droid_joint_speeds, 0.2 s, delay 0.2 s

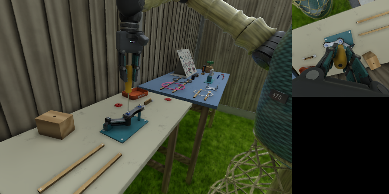R joints 130 36 54 113 -64 -71 -53, 663 -117 235, 0 0 -100, 91 42 0, 24. Torso joints 593. Camera 609 415 369, -2 -93 -38, -100 0 6

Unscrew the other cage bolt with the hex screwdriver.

[-0.19, 0.09, 0.26, -0.01, -0.12, -0.19, -1.87, 0.86, -0.003]
